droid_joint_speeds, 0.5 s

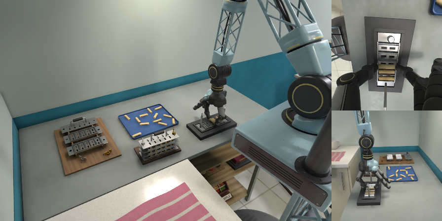R joints 4 39 -1 135 -1 6 1, 494 -40 877, -1 -1 -100, 100 -9 -1, 46, tips 0 -35 176, 30 121 160, 0 34 178, -30 115 165. Torso joints 608. Base. Camera -162 745 1590, 67 -49 -56, -58 -82 1

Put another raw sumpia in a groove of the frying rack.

[0.00, 0.00, 0.00, 0.00, 0.00, 0.00, 0.00, 0.67, 0.000, -0.009, 0.001, 0.000, 0.000, 0.000, 0.000, 0.008, 0.001, 0.000, -0.006, 0.007, 0.000, 0.000, 0.000, 0.000]
